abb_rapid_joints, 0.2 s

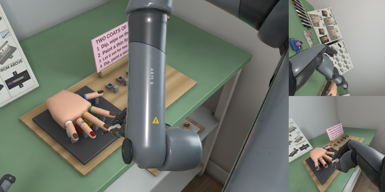R joints 98 32 -122 130 -134 102 41, 396 -152 112, 70 14 -70, 22 -97 3, 8, tips 17 34 123, 24 58 125, 6 59 125, -14 43 56. L joints -34 23 0 130 -88 22 -142, 441 168 267, 48 -86 15, -86 -43 28, 96, tips 17 13 122, 29 -106 123, 6 -107 125, -18 -107 121. Torso joints 683. Base. Camera 133 280 702, 31 -65 -69, -87 -49 8
T_ROB_R: MoveAbsJ [98.1,32.3,-121.6,130.5,-133.7,102.0,40.8], vmax, fine, tool0;
T_ROB_R: g_MoveTo 7.9;
T_ROB_R: Set_thumb [17.5,34.0,123.5];
T_ROB_R: Set_index [24.5,58.0,125.0];
T_ROB_R: Set_middle [5.6,58.8,124.7];
T_ROB_R: Set_ring [-13.6,42.8,55.8];
T_ROB_L: MoveAbsJ [-34.4,22.6,0.4,130.4,-87.8,22.0,-141.9], vmax, fine, tool0;
T_ROB_L: g_MoveTo 96.0;
T_ROB_L: Set_thumb [16.8,12.6,122.0];
T_ROB_L: Set_index [29.1,-106.0,123.5];
T_ROB_L: Set_middle [5.6,-106.9,124.6];
T_ROB_L: Set_ring [-18.0,-107.0,121.0];
Set_torso [682.8];
Set_base [0.0,0.0,0.0];

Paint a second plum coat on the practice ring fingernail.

T_ROB_R: MoveAbsJ [98.1,32.3,-121.6,130.5,-133.7,102.0,40.9], vmax, fine, tool0;
T_ROB_R: g_MoveTo 0.0;
T_ROB_R: Set_thumb [19.6,48.8,118.6];
T_ROB_R: Set_index [24.5,49.8,121.8];
T_ROB_R: Set_middle [5.6,51.0,121.0];
T_ROB_R: Set_ring [-13.6,42.9,55.8];
T_ROB_L: MoveAbsJ [-34.4,22.7,0.4,130.4,-87.9,22.0,-141.8], vmax, fine, tool0;
